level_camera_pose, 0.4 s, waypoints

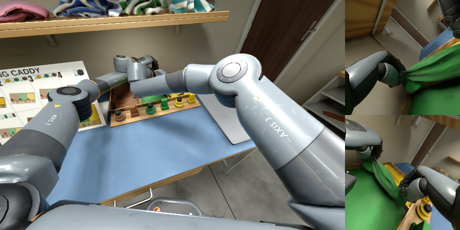R -66 381 566, 5 94 33, 71 -27 65, 0, tips 16 45 120, 24 57 124, 6 58 124, -13 51 121. L -117 373 727, 35 81 47, -67 57 -48, 0, tips 18 -48 119, 25 -61 125, 6 -59 124, -13 -53 121. Base. Head 5 49. Camera 1297, 0 75 66, 100 0 0
R483595392505594533571473565000t500500500i500500500m500500500r500500500 L471593432535581547433557452000t500500500i500500500m500500500r500500500 B500500500 E500500

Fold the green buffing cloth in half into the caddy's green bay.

R482596391502595532571477566000t506527485i498479490m500489495r500501500 L469594431533582546431554452000t504478487i498523490m500510495
